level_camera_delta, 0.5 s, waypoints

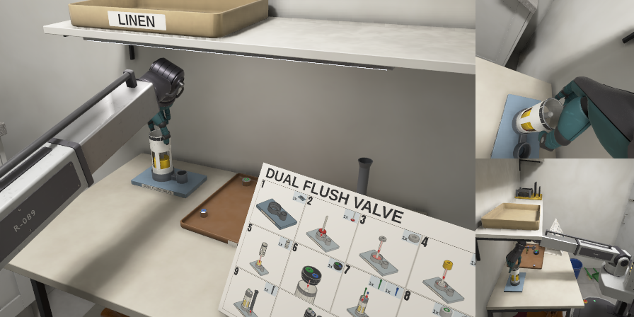R -231 511 1189, 11 99 7, -56 0 83, 44, tips 15 4 122, 15 90 122, 6 36 87, -9 31 78, -18 33 70. Base. Camera 661, -1 44 90, 100 1 0

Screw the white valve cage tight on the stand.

R502500500491489511493t500505500i500495501m500500500r500500500l500500500 B500500500
